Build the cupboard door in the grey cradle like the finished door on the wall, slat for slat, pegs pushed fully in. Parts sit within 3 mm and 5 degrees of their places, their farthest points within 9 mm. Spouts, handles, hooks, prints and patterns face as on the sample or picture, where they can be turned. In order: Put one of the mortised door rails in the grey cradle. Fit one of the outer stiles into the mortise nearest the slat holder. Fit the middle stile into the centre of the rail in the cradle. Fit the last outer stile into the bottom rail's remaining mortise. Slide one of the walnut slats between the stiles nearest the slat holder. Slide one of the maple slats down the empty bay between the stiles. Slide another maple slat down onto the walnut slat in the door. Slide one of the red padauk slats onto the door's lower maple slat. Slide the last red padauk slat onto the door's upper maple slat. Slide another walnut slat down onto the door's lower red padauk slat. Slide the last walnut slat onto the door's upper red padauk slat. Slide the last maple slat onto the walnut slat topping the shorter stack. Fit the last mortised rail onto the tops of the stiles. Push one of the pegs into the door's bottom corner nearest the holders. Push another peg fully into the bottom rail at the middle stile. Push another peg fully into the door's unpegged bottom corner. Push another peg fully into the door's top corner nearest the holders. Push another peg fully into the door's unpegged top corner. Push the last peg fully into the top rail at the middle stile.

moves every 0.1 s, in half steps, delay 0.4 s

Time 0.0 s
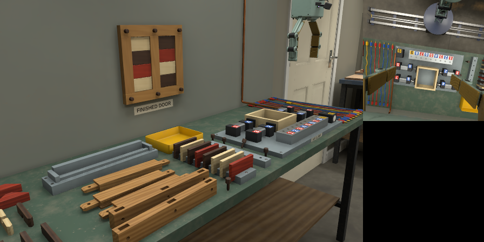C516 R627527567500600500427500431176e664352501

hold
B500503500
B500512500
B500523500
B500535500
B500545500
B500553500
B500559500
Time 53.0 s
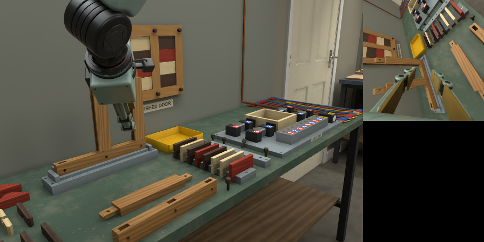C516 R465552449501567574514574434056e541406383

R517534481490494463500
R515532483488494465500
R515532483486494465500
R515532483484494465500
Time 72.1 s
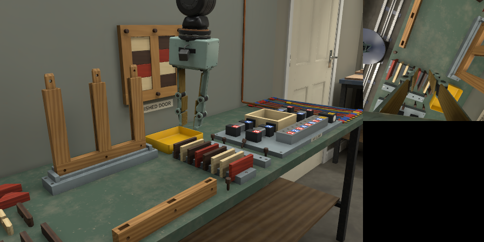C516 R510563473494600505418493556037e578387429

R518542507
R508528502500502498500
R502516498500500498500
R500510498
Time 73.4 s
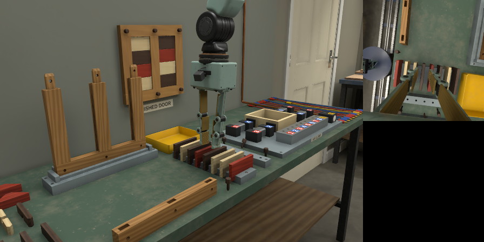C516 R522579477495600496431500573037e575395442

R500512502
R500504500
hold
hold
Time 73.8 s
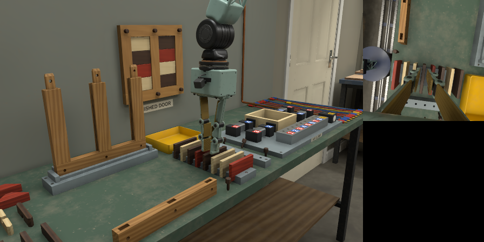C516 R522585477495600495431500572023e572398445

hold
R500500500500500500477
hold
hold
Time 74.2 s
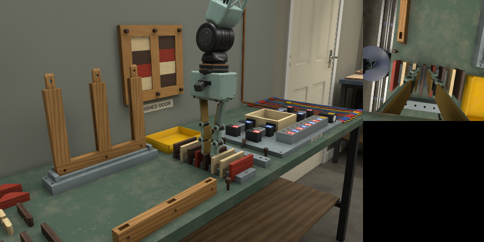C516 R522586477495600495431500572023e572399445

hold
hold
hold
R500496500
R500478500
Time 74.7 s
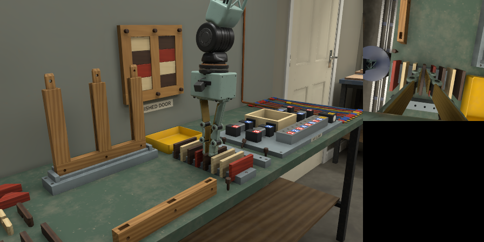C516 R522586477495600495431500572011e572399445

R500454500
R494426502
R486408501
R474398503
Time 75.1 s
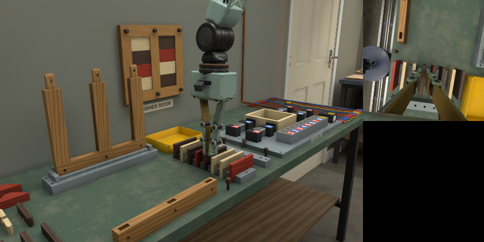C516 R522584477495600495431500572010e573398444

R462398502
R448402505
R438406507496498500500
R427414508
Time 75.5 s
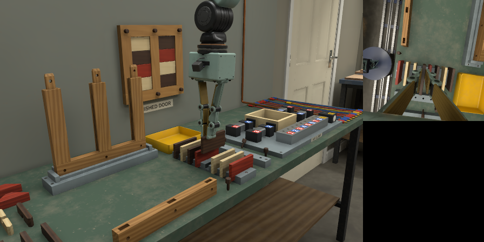C516 R519566477495600496431499572010e581389437

R420422506
R416426506498500500500
R414428508
R411430510
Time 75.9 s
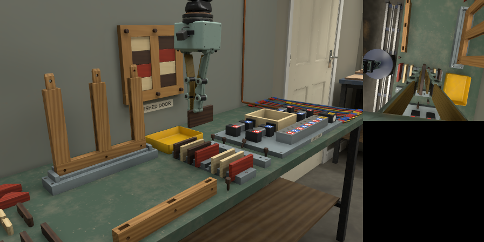C516 R507546478496600494430501572010e583385431

R411430510500500502500
R412432508
R412432508500500502500
R411432510
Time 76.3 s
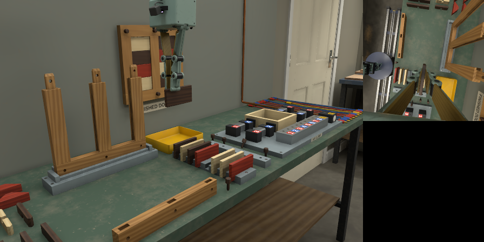C516 R487528480497600493430503572010e578387430

R409434511500502502500
R407436511502502502500
R407442515
R417456518502502504500
